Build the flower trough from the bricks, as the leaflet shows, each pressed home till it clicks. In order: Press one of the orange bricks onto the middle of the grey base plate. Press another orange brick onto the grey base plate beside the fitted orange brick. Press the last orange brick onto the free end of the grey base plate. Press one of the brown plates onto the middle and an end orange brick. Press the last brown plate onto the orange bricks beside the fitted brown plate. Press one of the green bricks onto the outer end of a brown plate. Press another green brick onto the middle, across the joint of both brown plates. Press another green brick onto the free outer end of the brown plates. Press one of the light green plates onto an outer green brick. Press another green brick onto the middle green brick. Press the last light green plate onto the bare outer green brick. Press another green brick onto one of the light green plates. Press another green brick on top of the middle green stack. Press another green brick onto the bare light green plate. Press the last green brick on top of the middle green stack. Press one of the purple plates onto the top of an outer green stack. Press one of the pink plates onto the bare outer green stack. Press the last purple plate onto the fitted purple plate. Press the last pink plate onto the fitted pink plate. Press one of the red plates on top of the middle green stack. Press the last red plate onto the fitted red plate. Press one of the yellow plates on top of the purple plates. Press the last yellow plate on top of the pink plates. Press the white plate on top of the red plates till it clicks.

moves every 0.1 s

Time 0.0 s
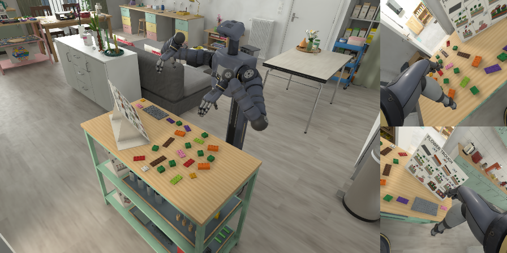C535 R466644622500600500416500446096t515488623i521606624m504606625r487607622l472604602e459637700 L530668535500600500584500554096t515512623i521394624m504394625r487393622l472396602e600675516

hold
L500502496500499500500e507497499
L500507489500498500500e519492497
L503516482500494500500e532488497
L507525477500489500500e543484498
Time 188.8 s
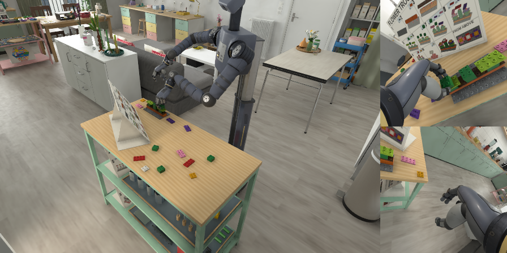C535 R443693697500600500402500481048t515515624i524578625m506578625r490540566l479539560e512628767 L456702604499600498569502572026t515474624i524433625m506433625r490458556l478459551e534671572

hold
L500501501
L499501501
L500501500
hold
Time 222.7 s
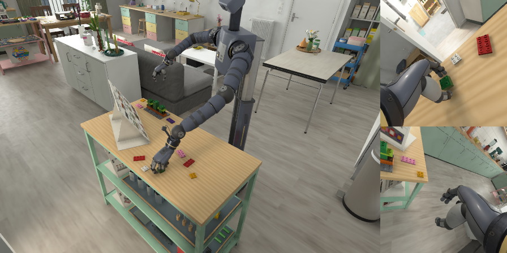C535 R443693696500600500402500481048t515515624i524578625m506578625r490540566l479539560e512628767 L468718468500600500577500564048t515485624i524421626m506422625r490460566l479461560e549636521

hold
Lt500495500i500506500m500505500
hold
Lt500495500i500506500m500505500
Lt500496500i500506500m500505500
Lt500496500i500506500m500504500
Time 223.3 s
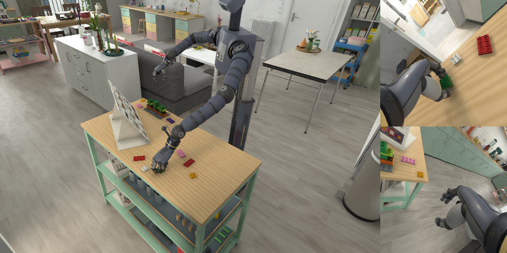C535 R443693696500600500402500481048t515515624i524578625m506578625r490540566l479539560e512628767 L468718468500600500577500564034t515479624i524430626m506429625r490460566l479461560e549636521

Lt500496500i500506500m500505500
Lt500496500i500506500m500505500
Lt500501500i500501500m500505500
Lt500495499i499503499m500501499
Lt501485497i499507498m500504498r500500498l500500498
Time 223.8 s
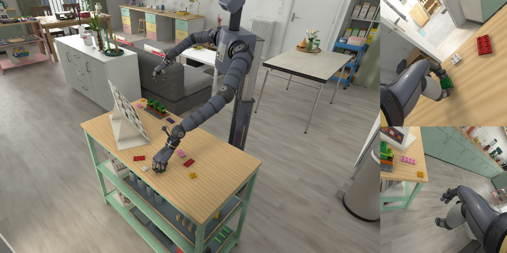C535 R443693697500600500402500481048t515515624i524578625m506578625r490540566l479539560e512628767 L468717468500600500577500564029t515478625i524434626m506434625r490460566l479461560e549636521

Lt502476494i498511497m499508497r500500497l500500497
Lt502475492i498513496m499510496r500500497l501500497
L500500500t502475492i498514496m499512496r500500497l501499497
L500496501i499515496r500500497
L499489502r500500497l500500498
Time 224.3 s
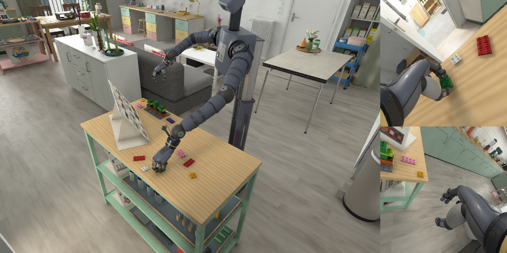C535 R443693696500600500402500481048t515515624i524578625m506578625r490540566l479539560e512628767 L468717469500600500577500564026t515475624i524434626m506434625r490460561l479460555e550635520

L496485512r500500497l500500498
L492487528501499500500e508486491
L489490542501498500500r500499498l500499498
L488491549500496499500
L487490552500495499500
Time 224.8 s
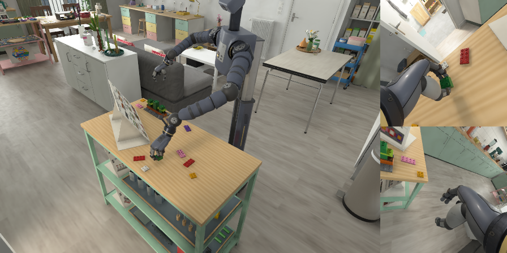C535 R443693696500600500402500481048t515515624i524578625m506578625r490540566l479539560e512628767 L463711485500600500575500566026t515475624i525435626m506434625r490459558l479460553e553630517

L487489553500495500500t503475492r500499499l500499499
L489489553501495500500
L491489554501494500500e489500504
L491489554500493500500i497514495r499499499l500499499e487499506
L492490554500493500500
